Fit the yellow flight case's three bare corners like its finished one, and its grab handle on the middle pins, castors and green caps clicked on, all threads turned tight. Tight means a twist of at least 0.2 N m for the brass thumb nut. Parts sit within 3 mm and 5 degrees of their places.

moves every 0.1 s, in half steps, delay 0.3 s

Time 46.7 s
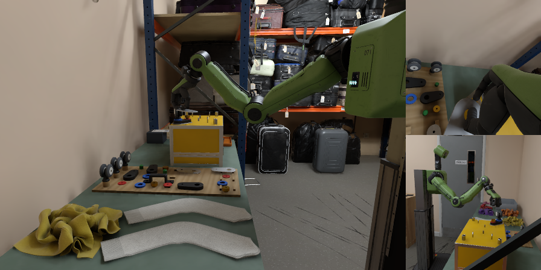C512 R477529515499600500431500572007t518530607i518561608m507543568r490541560e552527495

R544462589505536511500
R548460586505536511500
R551456584505536511500
R551456580505534511500
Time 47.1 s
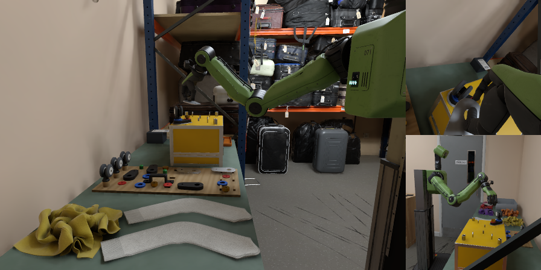C512 R486521537492600503457494590007t518530607i518561608m507543568r490541560e558520509

R553454578506534513500
R554452574506534513500
R558450571506534513500
R559452567506534515500
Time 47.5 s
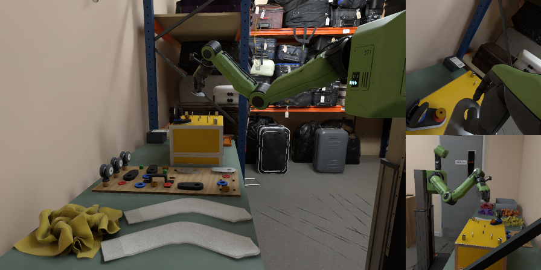C512 R495513554486599509479489597007t518530607i518561608m507543568r490541560e563515517

R556462561506532513500
R551480552503528507500
R533520535496520497500
R516558518490514488500
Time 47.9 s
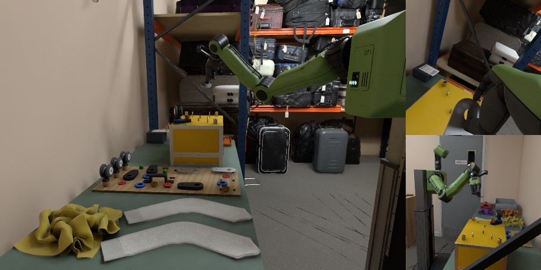C512 R508501572478596519510483598007t518530607i518561608m507543568r490541560e572507527

R503582508482512485500
R499592506476512484500
R498590502476512486500
R498586500481512489500
